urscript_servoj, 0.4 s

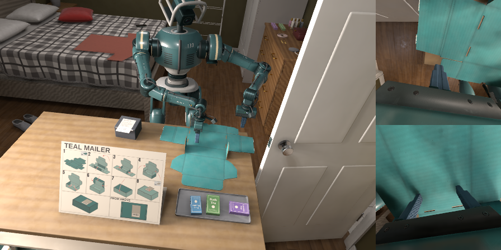R joints 69 -7 -92 66 71 -82 -4, 425 109 15, 0 0 -100, 98 -18 0, 84. L joints 37 70 -47 108 73 -87 20, 395 372 71, 0 -1 -100, -20 -98 0, 0. Torso joints 427. Base. Camera 1552 -88 973, -78 9 -61, 7 100 7
servoj([1.1985, -0.1195, -1.6141, 1.1606, 1.2312, -1.4298, -0.0752]) # right
rq_move(61) # right
servoj([0.6522, 1.2268, -0.8221, 1.8868, 1.2759, -1.5240, 0.3536]) # left
rq_move(255) # left
set_torso([0.427])
set_base([0.000, 0.000, 0.0000])

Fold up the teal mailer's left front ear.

servoj([1.1736, -0.1276, -1.6326, 1.1282, 1.2169, -1.4007, -0.0865]) # right
rq_move(60) # right
servoj([0.5372, 1.2348, -0.8661, 1.8498, 1.2171, -1.3760, 0.3319]) # left
set_torso([0.426])
set_base([0.000, 0.000, -0.0001])
